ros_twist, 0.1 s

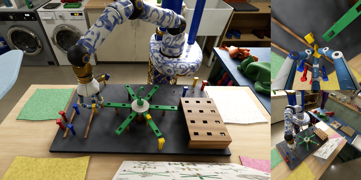R 507 -418 88, 0 0 -100, 99 16 0, 14, tips 0 -13 146, 13 7 146, -15 8 146. Base. Camera 965 -214 614, -73 -2 -69, -2 100 -1

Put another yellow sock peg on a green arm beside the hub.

twist: {linear: {x: 0.000, y: 0.000, z: 0.000}, angular: {x: 0.00, y: 0.00, z: 0.00}}
gripper: {position: 0.000}
thumb: {thumb_x: 0.000, thumb_y: 0.000, thumb_z: 0.000}
index: {index_x: 0.000, index_y: 0.000, index_z: 0.000}
middle: {middle_x: 0.000, middle_y: 0.000, middle_z: 0.000}
cmd_vel: {linear: {x: 0.000, y: 0.000}, angular: {z: 0.00}}
